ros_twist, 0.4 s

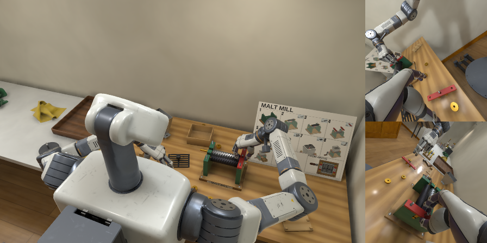R 606 -189 859, 2 3 -100, -3 100 3, 15, tips 15 33 124, 23 62 125, 6 62 125, -10 42 56, -22 42 51. L 414 140 857, -3 -3 -100, -7 100 -3, 96, tips 15 12 123, 23 -106 124, 6 -106 125, -10 -40 66, -21 -39 60. Base. Camera -289 -301 1780, 71 31 -63, 38 -92 -3

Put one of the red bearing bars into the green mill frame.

right_twist: {linear: {x: 0.000, y: 0.000, z: 0.000}, angular: {x: 0.00, y: 0.00, z: 0.00}}
right_gripper: {position: 0.000}
right_thumb: {thumb_x: 0.000, thumb_y: 0.000, thumb_z: 0.000}
right_index: {index_x: 0.000, index_y: 0.000, index_z: 0.000}
right_middle: {middle_x: 0.000, middle_y: 0.000, middle_z: 0.000}
right_ring: {ring_x: 0.000, ring_y: 0.000, ring_z: 0.000}
right_little: {little_x: 0.000, little_y: 0.000, little_z: 0.000}
left_twist: {linear: {x: -0.016, y: -0.046, z: -0.026}, angular: {x: 0.04, y: -0.06, z: -0.24}}
left_gripper: {position: 0.096}
left_thumb: {thumb_x: 0.000, thumb_y: 0.000, thumb_z: 0.000}
left_index: {index_x: 0.000, index_y: 0.000, index_z: 0.000}
left_middle: {middle_x: 0.000, middle_y: 0.000, middle_z: 0.000}
left_ring: {ring_x: 0.000, ring_y: 0.000, ring_z: 0.000}
left_little: {little_x: 0.000, little_y: 0.000, little_z: 0.000}
cmd_vel: {linear: {x: 0.000, y: 0.000}, angular: {z: 0.000}}
